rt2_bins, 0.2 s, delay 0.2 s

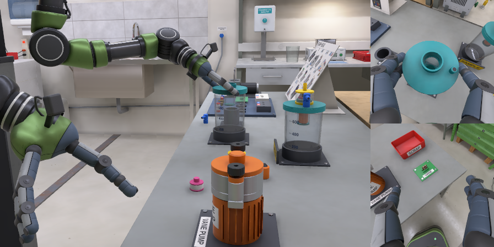R 495 -295 129, 69 -24 -68, -33 -94 0, 126, tips 0 -75 146, 12 74 147, -12 74 147. L 446 457 160, 64 43 -63, 58 -82 3, 98, tips 0 58 145, 12 -58 147, -12 -56 147. Base. Camera 810 -653 351, -41 88 -25, 91 41 -2

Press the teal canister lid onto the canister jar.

0 128 128 128 128 128 128 0 128 128 128 128 128 128 128 128 128 128 128 125 128 128 128 87 128 128 128 128 128 128 128 128 128 128 128 128
